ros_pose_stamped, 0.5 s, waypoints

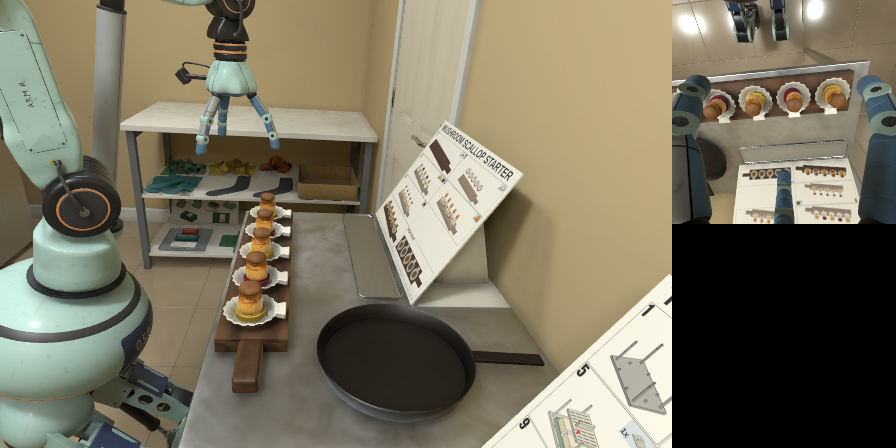R 215 113 245, 0 0 -100, 54 84 0, 142, tips 0 -82 147, 71 41 147, -71 41 146. Base. Camera 385 -740 466, 5 91 -42, 100 -2 7
pose: {position: {x: 0.2149, y: 0.1127, z: 0.2447}, orientation: {x: -0.281, y: -0.960, z: -0.001, w: 0.001}}
gripper: {position: 0.1421}
thumb: {thumb_x: 0.0000, thumb_y: -0.0822, thumb_z: 0.1468}
index: {index_x: 0.0710, index_y: 0.0413, index_z: 0.1466}
middle: {middle_x: -0.0708, middle_y: 0.0412, middle_z: 0.1465}
base: {forward: 0.0000, left: 0.0000, turn_left: 0.000}

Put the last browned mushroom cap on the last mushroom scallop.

finished: true
